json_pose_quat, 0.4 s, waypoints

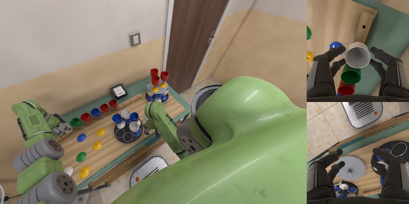R 283 -183 958, 0 0 -100, 38 93 0, 73, tips 18 -44 146, 18 45 146, -18 44 146, -18 -44 147. L 664 319 929, 0 0 -100, 96 27 0, 60, tips 18 38 147, 18 -38 147, -18 -38 147, -18 38 147. Base. Camera 92 -41 1616, 47 -33 -82, -57 -82 0
{"right": {"position": [0.283, -0.183, 0.958], "rotation": [0.000, 0.192, 0.981, -0.001], "gripper": 0.073, "thumb": [0.018, -0.044, 0.146], "index": [0.018, 0.045, 0.146], "middle": [-0.018, 0.044, 0.146], "ring": [-0.018, -0.044, 0.147]}, "left": {"position": [0.664, 0.319, 0.929], "rotation": [0.001, 0.606, 0.796, 0.000], "gripper": 0.060, "thumb": [0.018, 0.038, 0.147], "index": [0.018, -0.038, 0.147], "middle": [-0.018, -0.038, 0.147], "ring": [-0.018, 0.038, 0.147]}, "base": [0.000, 0.000, 0.000]}

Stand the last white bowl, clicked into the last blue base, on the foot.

{"right": {"thumb": [0.019, -0.044, 0.146], "index": [0.018, 0.044, 0.146], "ring": [-0.018, -0.045, 0.147]}, "left": {"position": [0.664, 0.319, 0.925], "rotation": [0.001, 0.606, 0.796, 0.001], "gripper": 0.043, "thumb": [0.018, 0.028, 0.147], "index": [0.018, -0.029, 0.147], "middle": [-0.018, -0.030, 0.147], "ring": [-0.018, 0.030, 0.147]}}
